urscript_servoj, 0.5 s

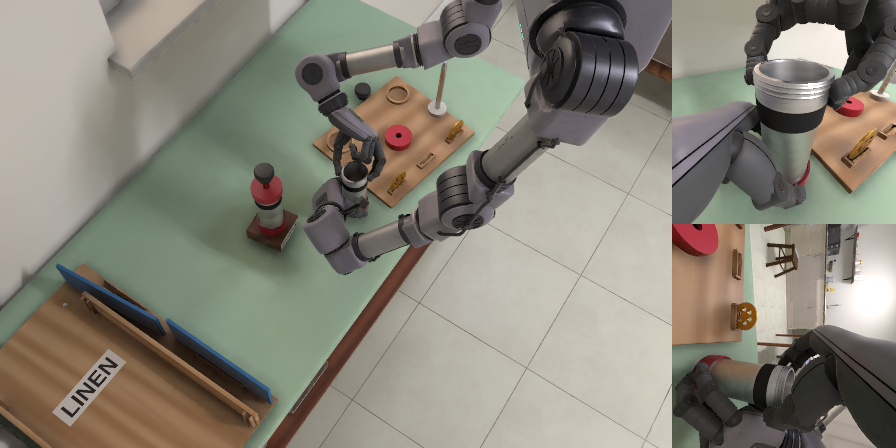R joints 6 -4 69 -138 109 -3, 331 -5 130, 13 70 -70, -99 17 0, 52, tips 15 12 124, 23 80 125, 5 80 125, -11 40 66, -27 38 59. L joints 14 -3 34 -128 69 104, 332 -3 20, -53 -31 -79, -49 87 -1, 54, tips 15 -10 124, 23 -79 125, 5 -80 125, -12 -43 56, -28 -40 50. Torso joints 659. Base. Camera 376 876 1419, 0 -51 -86, -100 1 -1
servoj([0.1111, -0.0616, 1.1998, -2.4141, 1.8942, -0.0548]) # right
rq_move(116) # right
set_thumb([0.015, 0.012, 0.124]) # right
set_index([0.023, 0.080, 0.125]) # right
set_middle([0.005, 0.080, 0.125]) # right
set_ring([-0.011, 0.040, 0.066]) # right
set_little([-0.027, 0.038, 0.059]) # right
servoj([0.2389, -0.0524, 0.5969, -2.2308, 1.2071, 1.8167]) # left
rq_move(111) # left
set_thumb([0.015, -0.010, 0.124]) # left
set_index([0.023, -0.079, 0.125]) # left
set_middle([0.005, -0.080, 0.125]) # left
set_ring([-0.012, -0.043, 0.056]) # left
set_little([-0.028, -0.040, 0.050]) # left
set_torso([0.659])
set_base([0.000, 0.000, 0.0000])

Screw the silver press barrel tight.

servoj([-0.0318, -0.0452, 1.3474, -2.2882, 1.6955, 0.1398]) # right
rq_move(162) # right
set_thumb([0.017, 0.037, 0.120]) # right
set_index([0.022, 0.069, 0.124]) # right
set_middle([0.005, 0.068, 0.123]) # right
set_ring([-0.011, 0.040, 0.062]) # right
set_little([-0.027, 0.038, 0.056]) # right
servoj([0.0602, -0.0482, 0.8216, -2.1145, 1.0512, 1.9861]) # left
rq_move(151) # left
set_thumb([0.017, -0.035, 0.120]) # left
set_index([0.023, -0.068, 0.123]) # left
set_middle([0.004, -0.067, 0.122]) # left
set_little([-0.027, -0.040, 0.051]) # left
set_base([0.000, 0.000, -0.0001])
